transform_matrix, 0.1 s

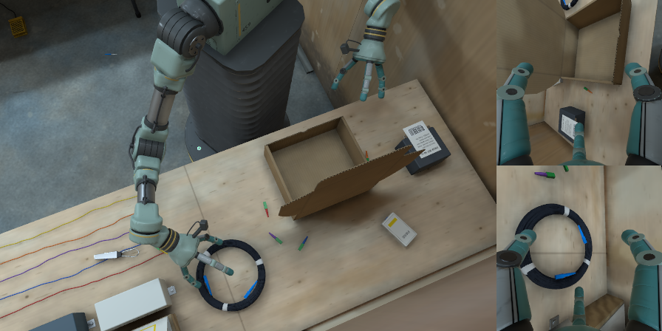R 448 -577 102, 75 21 -63, 53 -75 39, 139, tips 0 -78 147, 67 38 147, -67 38 147. L 449 73 227, 37 -67 -64, -91 -14 -39, 142, tips 0 82 147, 71 -41 147, -71 -41 147. Base. Camera 591 -591 1243, -22 25 -94, 75 66 0
right matrix: 0.393 0.531 0.751 0.448 0.623 -0.754 0.208 -0.577 0.676 0.386 -0.627 0.102; gripper: 0.139; thumb: 0.000 -0.078 0.147; index: 0.067 0.038 0.147; middle: -0.067 0.038 0.147
left matrix: -0.172 -0.912 0.373 0.449 -0.728 -0.137 -0.672 0.073 0.664 -0.387 -0.640 0.227; gripper: 0.142; thumb: 0.000 0.082 0.147; index: 0.071 -0.041 0.147; middle: -0.071 -0.041 0.147
base: 0.000 0.000 0.000

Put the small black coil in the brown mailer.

right matrix: 0.393 0.531 0.751 0.488 0.624 -0.754 0.207 -0.566 0.676 0.387 -0.627 0.072; gripper: 0.140; index: 0.068 0.039 0.146; middle: -0.068 0.039 0.146
left matrix: -0.172 -0.912 0.373 0.449 -0.727 -0.138 -0.672 0.073 0.664 -0.387 -0.640 0.227
